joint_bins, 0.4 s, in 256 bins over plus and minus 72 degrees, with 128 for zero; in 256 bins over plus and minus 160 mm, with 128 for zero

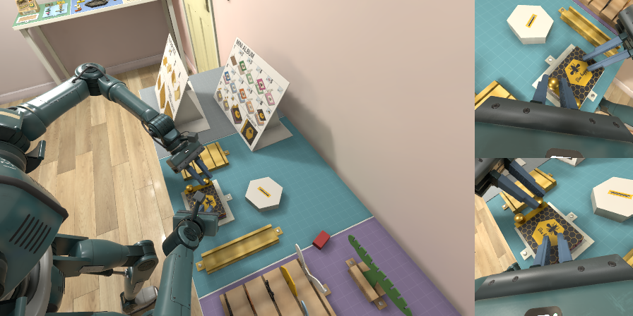R joints 93 40 -119 115 -139 20 49, 460 -20 50, 39 66 -64, 86 -50 0, 15. L joints 86 49 -102 109 -100 34 3, 493 79 64, 34 -59 -74, -87 -50 0, 22. Torso joints 353. Base. Camera 440 -427 711, 21 63 -75, 92 -39 -7

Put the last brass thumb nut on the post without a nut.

128 128 128 128 128 128 128 35 127 127 128 127 127 127 128 45 128 128 128 128
